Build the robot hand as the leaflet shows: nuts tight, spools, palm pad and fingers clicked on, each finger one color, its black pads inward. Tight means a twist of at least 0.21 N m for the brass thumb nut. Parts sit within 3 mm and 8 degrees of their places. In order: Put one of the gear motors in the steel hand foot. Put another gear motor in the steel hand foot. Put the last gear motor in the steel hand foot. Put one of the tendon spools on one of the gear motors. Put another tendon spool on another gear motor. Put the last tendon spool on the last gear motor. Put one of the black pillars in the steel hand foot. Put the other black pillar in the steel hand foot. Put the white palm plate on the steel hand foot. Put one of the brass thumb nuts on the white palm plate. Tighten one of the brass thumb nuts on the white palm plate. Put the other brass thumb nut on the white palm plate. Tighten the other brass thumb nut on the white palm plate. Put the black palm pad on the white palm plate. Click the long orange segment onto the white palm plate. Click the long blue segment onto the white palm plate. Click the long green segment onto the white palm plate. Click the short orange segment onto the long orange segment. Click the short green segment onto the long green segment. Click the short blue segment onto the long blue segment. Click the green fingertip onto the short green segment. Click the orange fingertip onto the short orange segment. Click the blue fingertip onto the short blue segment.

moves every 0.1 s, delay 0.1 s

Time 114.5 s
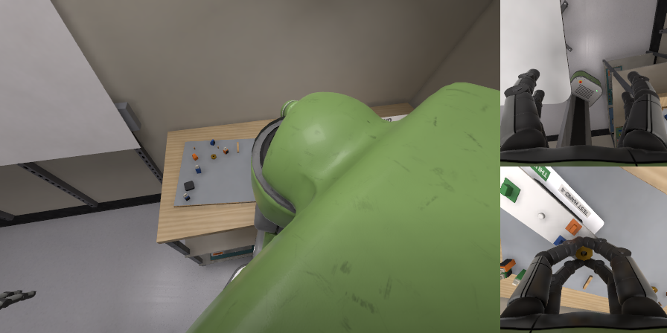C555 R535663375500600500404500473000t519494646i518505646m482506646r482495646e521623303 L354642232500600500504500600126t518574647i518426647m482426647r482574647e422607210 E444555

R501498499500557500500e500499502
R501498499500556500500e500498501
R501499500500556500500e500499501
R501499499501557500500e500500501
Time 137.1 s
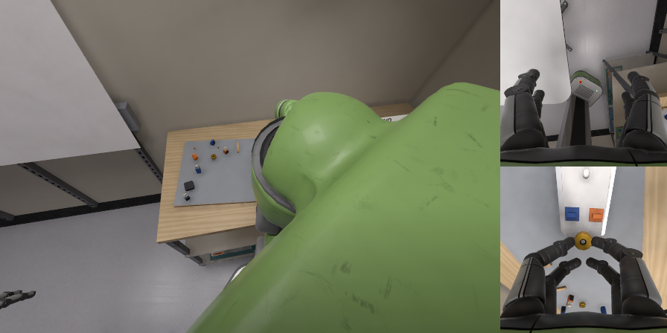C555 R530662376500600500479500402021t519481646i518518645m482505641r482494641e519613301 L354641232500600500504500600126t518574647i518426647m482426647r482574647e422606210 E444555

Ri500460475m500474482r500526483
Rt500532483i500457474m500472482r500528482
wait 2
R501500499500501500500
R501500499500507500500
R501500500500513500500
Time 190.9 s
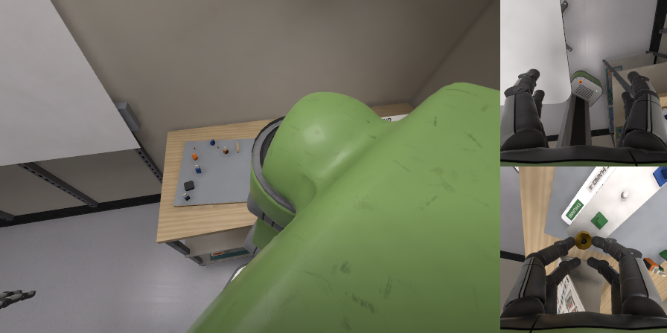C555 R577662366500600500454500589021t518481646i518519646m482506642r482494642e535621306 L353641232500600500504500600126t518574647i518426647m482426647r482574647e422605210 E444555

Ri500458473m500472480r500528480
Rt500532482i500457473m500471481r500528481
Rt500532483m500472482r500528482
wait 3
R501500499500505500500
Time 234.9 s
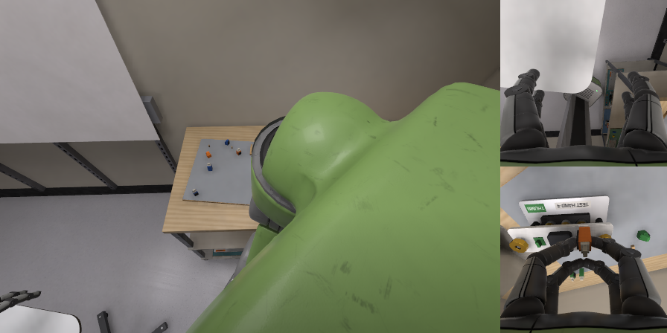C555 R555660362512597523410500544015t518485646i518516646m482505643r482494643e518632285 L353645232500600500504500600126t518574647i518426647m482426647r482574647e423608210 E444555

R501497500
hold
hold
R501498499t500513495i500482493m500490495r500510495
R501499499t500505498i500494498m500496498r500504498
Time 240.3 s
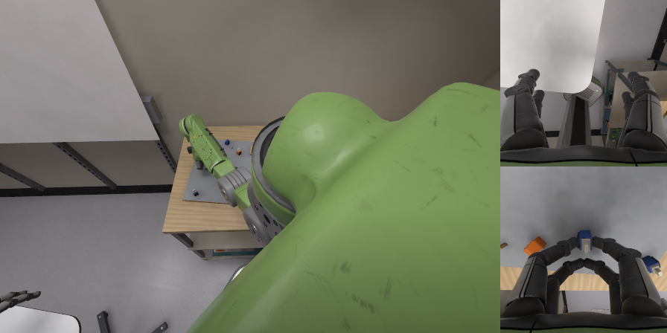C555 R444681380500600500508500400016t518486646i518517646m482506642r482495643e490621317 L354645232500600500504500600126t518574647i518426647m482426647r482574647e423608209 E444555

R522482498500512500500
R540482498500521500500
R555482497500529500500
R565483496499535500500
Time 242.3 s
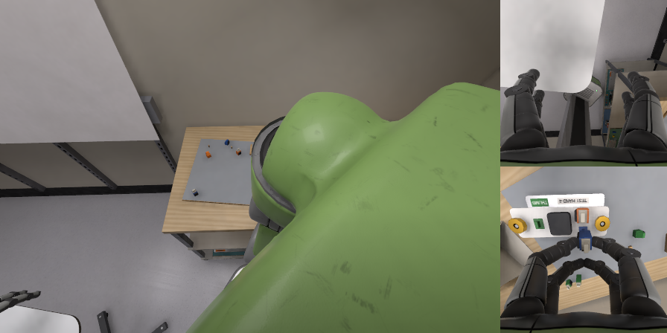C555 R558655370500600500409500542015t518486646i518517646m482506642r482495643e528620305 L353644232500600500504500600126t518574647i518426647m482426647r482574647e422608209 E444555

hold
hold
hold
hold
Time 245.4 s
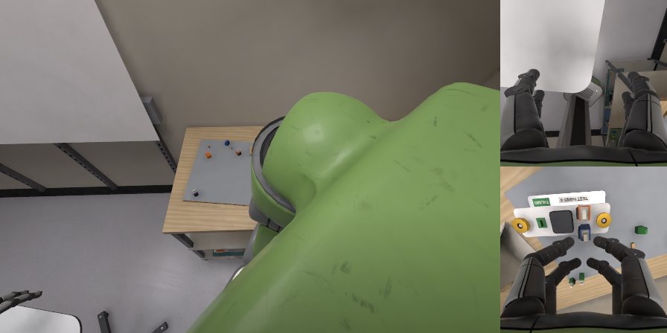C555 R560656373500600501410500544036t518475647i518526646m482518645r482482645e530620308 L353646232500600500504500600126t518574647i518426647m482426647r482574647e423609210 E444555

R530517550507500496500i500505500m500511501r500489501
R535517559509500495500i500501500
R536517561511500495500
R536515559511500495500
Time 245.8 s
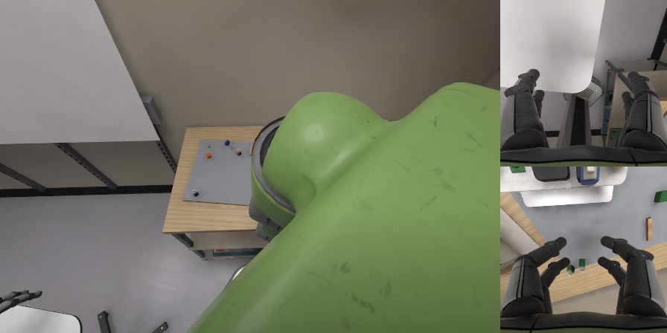C555 R573663394505599510410501544050t518467647i518534647m482532646r482468646e538621323 L353645232500600500504500600126t518574647i518426647m482426647r482574647e422609209 E444555

R532515554511500495500r500499500
R524515541509500496500
R515514525507500497500
R508509512
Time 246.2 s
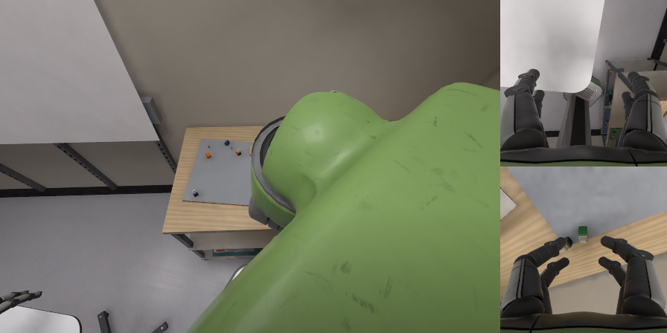C555 R585671415510597520410500544050t518467647i518534647m482532646r482467646e544615334 L353645232500600500504500600126t518574647i518426647m482426647r482574647e422609209 E444555

hold
hold
hold
R500512498501499500500t500506500i500494500m500495501r500505501
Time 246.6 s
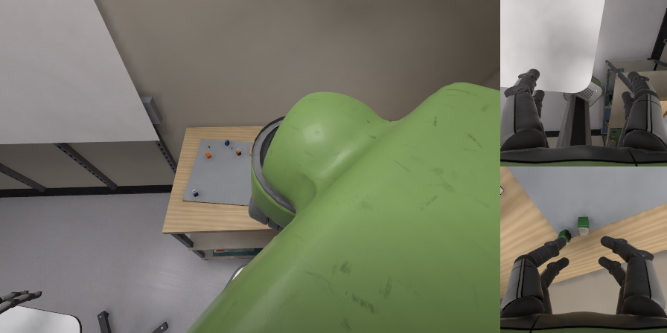C555 R586672417511597523410500544050t518467647i518534647m482532646r482467646e544615334 L353646232500600500504500600126t518574647i518426647m482426647r482574647e422609209 E444555

R500525498t500512500i500489500m500489501r500511501
R499525498501499500500t500513500i500488500m500488500r500512500
R500516499t500513500i500488500m500487500r500513500
R500508499t500506500i500488500m500488500r500513500
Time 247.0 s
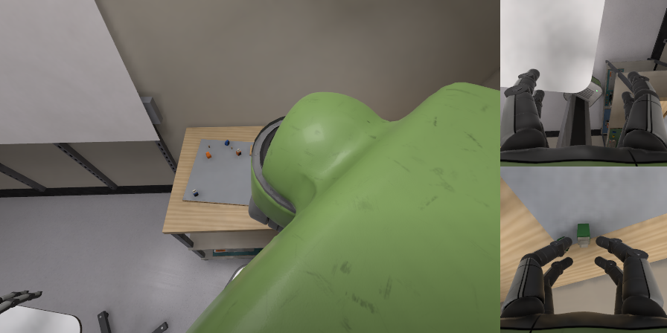C555 R586680417511597524410500543031t518478647i518524647m482524647r482476647e544617334 L353645232500600500504500600126t518574647i518426647m482426647r482574647e422609209 E444555

R500503498t500506500i500495500m500494500r500506500
R500500498t500502499r500503499
Rt500509496i500491496m500492496r500508496
Rt500514494i500481492m500483492r500517492
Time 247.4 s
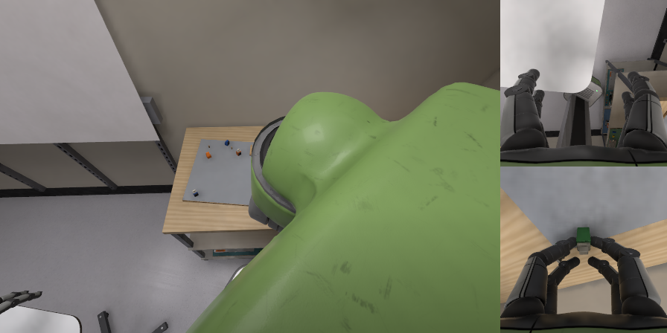C555 R586683417511596524410500543017t518484647i518517647m482514647r482486646e544617333 L353646232500600500504500600126t518574647i518426647m482426647r482574647e422609209 E444555

Rt500518492i500475488m500478489r500522489
R500498499m500485492r500515492
R500490499i500475488m500485492r500515492
R500481497500499500500
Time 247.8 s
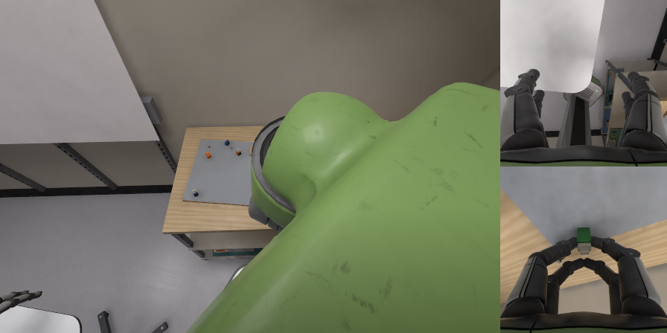C555 R585683417511596524410500543014t518486646i518516646m482505643r482495643e543617333 L353645232500600500504500600126t518574647i518426647m482426647r482574647e422609209 E444555

R498477490500493500500
R496478480500486500500
R492477464500474500500
R488477449499462500500
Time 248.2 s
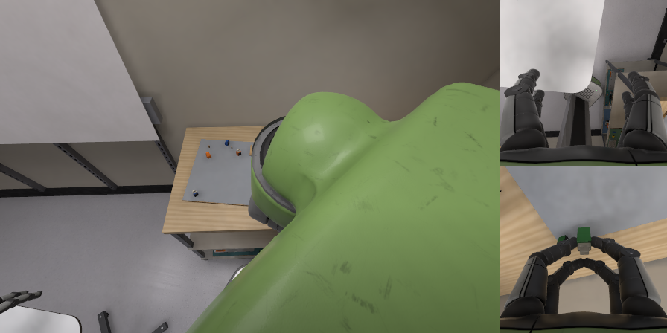C555 R584673411508596526404500529014t518486646i518516646m482505643r482495643e542621326 L353645231500600500504500600126t518574647i518426647m482426647r482574647e422609209 E444555

R486478439499455501500
R485478436499453501500
R485478435499452501500
R486478435499452501500
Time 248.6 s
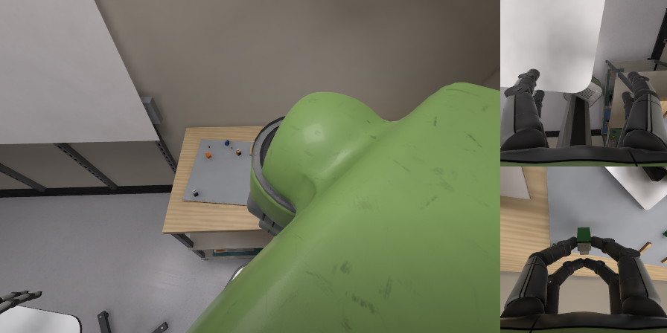C555 R577664386491596525406501465014t518486646i518516646m482505643r482495643e539626310 L353645232500600500504500600126t518574647i518426647m482426647r482574647e422609210 E444555

R486479436499453501500
R487482440498457501500
R491488454498467501500
R495494470499478501500
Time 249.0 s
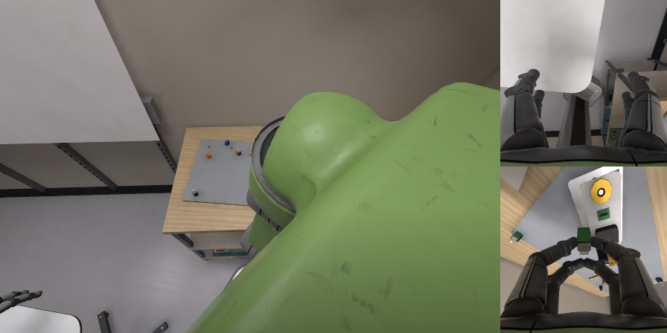C555 R572655361478596515446501416014t518486646i518516646m482505643r482495643e534617298 L353646232500600500504500600126t518574647i518426647m482426647r482574647e422609210 E444555

R498499485499489501500
R500501494
R501501499499499500500e499491500 Le500501500
R501500500499499500500e499493500
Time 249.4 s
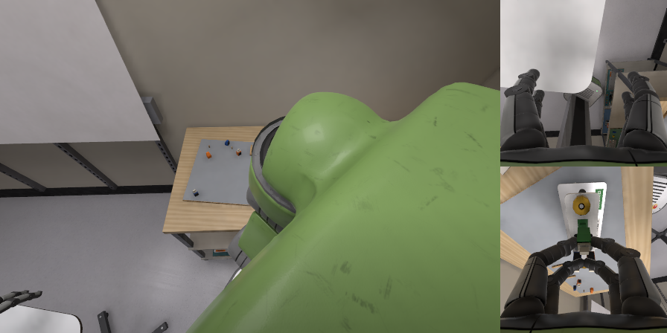C555 R571655355476596512458500409014t518486646i518516646m482505643r482495643e533615296 L353646232500600500504500600126t518574647i518426647m482426647r482574647e422609210 E444555

Re500498500
R500500498
R500500498
R501505499500501500500
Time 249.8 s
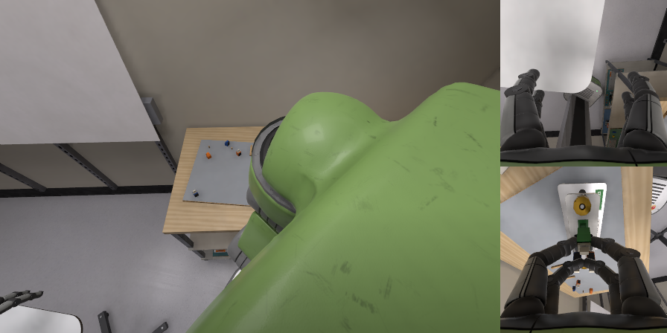C555 R570656355476597510459500409014t518486646i518516646m482505643r482495643e533614296 L353646232500600500504500600126t518574647i518426647m482426647r482574647e422610210 E444555

R503510500500502500500e500504499
R503510500e500503499
R501509499e499503499
R500507498e499504499
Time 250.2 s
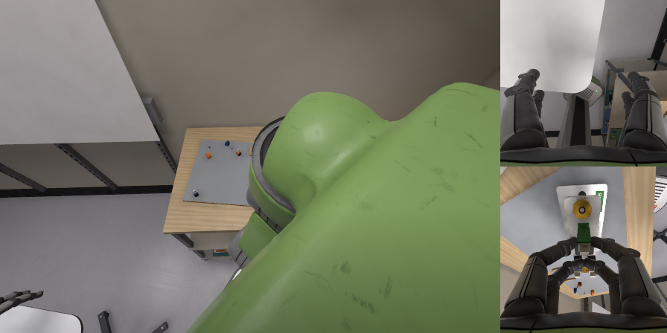C555 R571659355476597511457499410014t518486646i518516646m482505643r482495643e532616296 L353646232500600500504500600126t518574647i518426647m482426647r482574647e422610210 E444555

R501506498e499504499
R501505499e500503499
R501504499e500502500
R500503499e500501499
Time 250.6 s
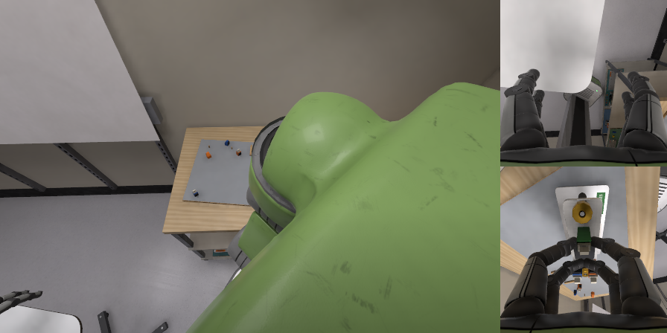C555 R571661355476597511457500410014t518486646i518516646m482505643r482495643e532616296 L353646232500600500504500600126t518574647i518426647m482426647r482574647e422610210 E444555

hold
R501499498
R501496498
R501496499
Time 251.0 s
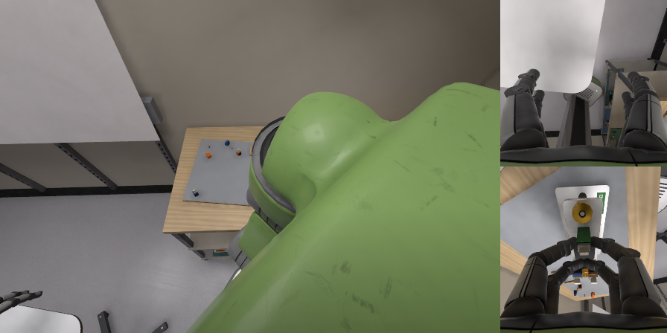C555 R571661355476597511457500410014t518486646i518516646m482505643r482495643e532616296 L353646232500600500504500600126t518574647i518426647m482426647r482574647e422610210 E444555

hold
hold
R500498498t500513495i500481493m500489495r500511495
R501499498t500505498i500493498m500496498r500504498
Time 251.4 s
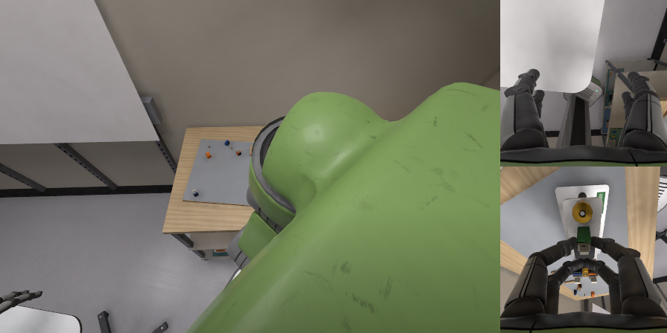C555 R571661355476596511457500410014t518486647i518516646m482506643r482495643e532616295 L353646232500600500504500600126t518574647i518426647m482426647r482574647e422610210 E444555

R501498499t500499500i500501500m500501500r500499500
R500494499i500501500m500501500r500499500
R500482499t500499500i500502500m500502500r500498500
R499472499500501500500t500498500m500502500r500498500
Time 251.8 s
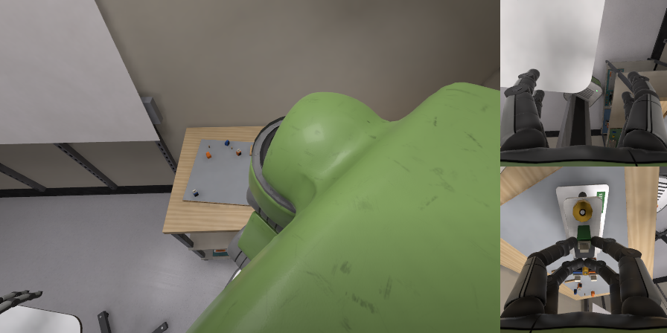C555 R571658355476597511457500410018t518484647i518518647m482508643r482493643e532614296 L353646232500600500504500600126t518574647i518426647m482426647r482574647e422610210 E444555

R493477503500505501500t500495500i500505500m500508501r500492501
R484490509500511501500t500489500i500511500m500516502r500484502
R469496519500520500500t500485500i500515500m500521503r500479503e486512497
R457498528500528500500m500517502r500482502
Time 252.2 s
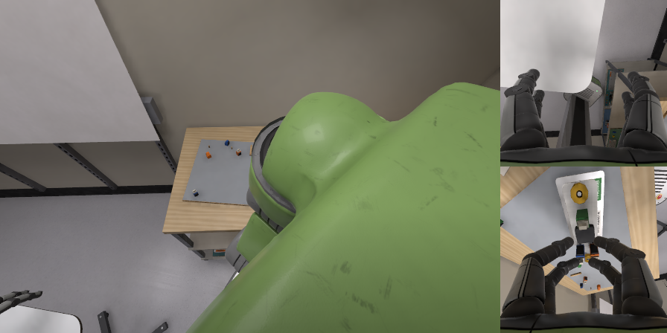C555 R564651360479597515442500418039t518473647i518528647m482522645r482478645e529613295 L353645232500600500504500600126t518574647i518426647m482426647r482574647e422610210 E444555

R450504533500534500500i500505500m500511501
R447510534500536501500
R447514533501536501500m500503500
R448516533501536501500
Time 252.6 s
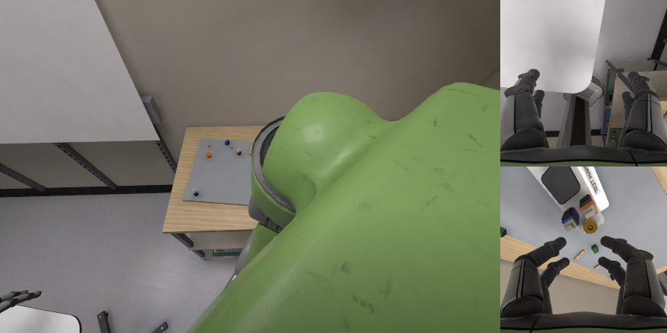C555 R545653373487597522413500451050t518467647i518533647m482532646r482468646e524622295 L353645232500600500504500600126t518574647i518426647m482426647r482574647e422609210 E444555

R448516533501536501500r500499500e487514508
R448516532501537500500
R448516531501537500500
R448516532501536501500
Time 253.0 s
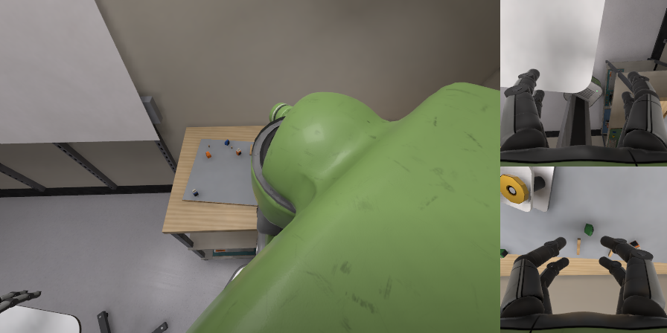C555 R520661389503597525400501510050t518467647i518533647m482533646r482467646e516630302 L353645232500600500504500600126t518574647i518426647m482426647r482574647e422609210 E444555

R448516531501536501500
R448516530501536500500
R449515529501535500500
R453515526501532501500
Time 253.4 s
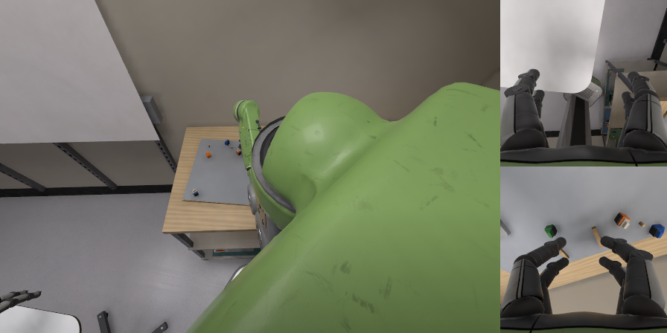C555 R497669402516597520419501559050t518467647i518533647m482533646r482467646e506628317 L354645232500600500504500600126t518574647i518426647m482426647r482574647e423609209 E444555

R465515519501524501500
R478514512501516501500
R490508505501508501500
hold
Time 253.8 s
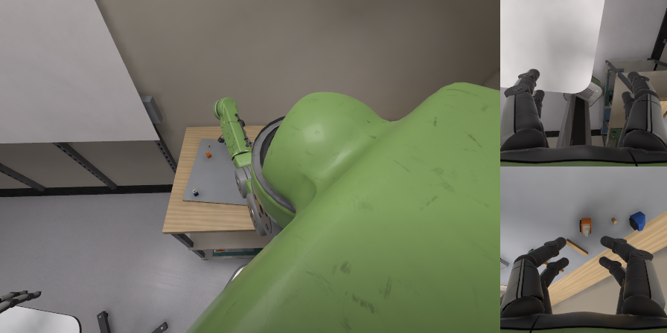C555 R487674407521597516438500578050t518467647i518533647m482533646r482467646e500624325 L354645231500600500504500600126t518574647i518426647m482426647r482574647e423609209 E444555

hold
hold
hold
hold
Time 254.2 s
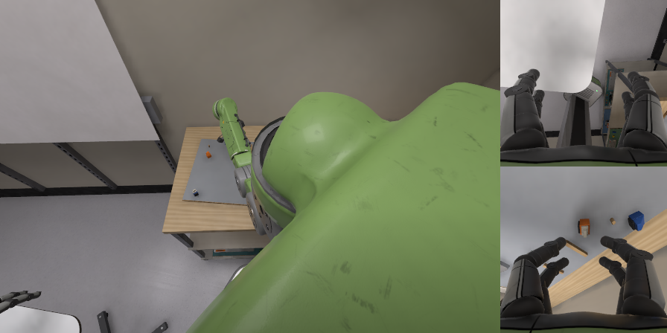C555 R486674408520597516438500578050t518467647i518533647m482533646r482467646e500625325 L354645232500600500504500600126t518574647i518426647m482426647r482574647e423609209 E444555

hold
R501499500
R501499500
hold
